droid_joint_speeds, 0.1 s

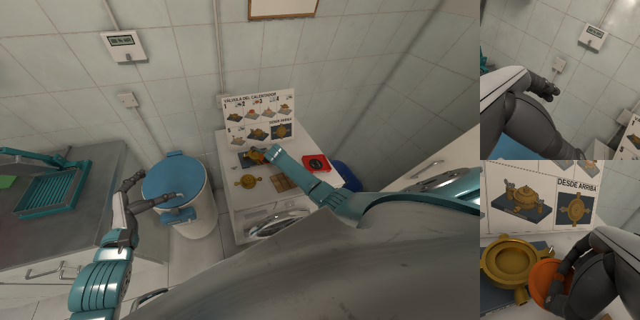R joints 12 23 -13 78 -9 -58 84, 500 -387 75, 27 14 -95, 50 -87 2, 3, tips 18 34 106, 19 58 108, 7 45 63. L joints -17 14 -23 136 -13 -36 90, 388 79 334, 54 -77 -33, -83 -54 -12, 96, tips 15 12 123, 21 -106 124, 4 -106 125. Torso joints 524. Base. Camera 86 -33 725, 56 -27 -78, -44 -90 0

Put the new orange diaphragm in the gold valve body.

[0.57, -0.19, -0.14, -0.78, 0.01, 0.35, -0.22, 1.00, 0.000, 0.000, 0.000, 0.000, 0.000, 0.000, 0.000, 0.000, 0.000, -0.01, 0.00, 0.00, 0.01, -0.01, 0.00, 0.00, 0.00, 0.000, 0.000, 0.000, 0.000, 0.000, 0.000, 0.000, 0.000, 0.000, 0.000, 0.000, 0.000, 0.00]
